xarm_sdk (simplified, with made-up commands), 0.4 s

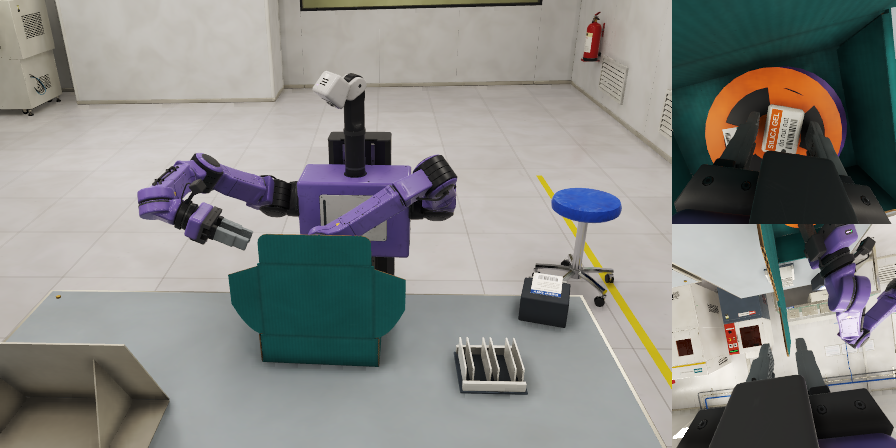R 595 -194 1139, -1 92 -40, -100 -2 -1, 30. L 503 -71 856, 27 -12 -96, -40 -92 0, 60. Base. Camera 1785 186 1744, -90 -13 -42, -13 99 -3
right.set_servo_cartesian([594.7, -194.2, 1139.3, -178.4, 66.4, -87.5])
right.set_gripper_position(270)
left.set_servo_cartesian([503.2, -70.7, 856.1, -179.9, -17.2, -23.7])
left.set_gripper_position(541)
base.move(0.0, 0.0, 0.0)

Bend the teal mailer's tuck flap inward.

right.set_servo_cartesian([595.3, -159.5, 1123.8, -180.2, 66.3, -89.1])
left.set_servo_cartesian([482.6, -21.9, 948.8, -182.4, -16.0, -20.4])
base.move(0.2, 0.0, 0.0)
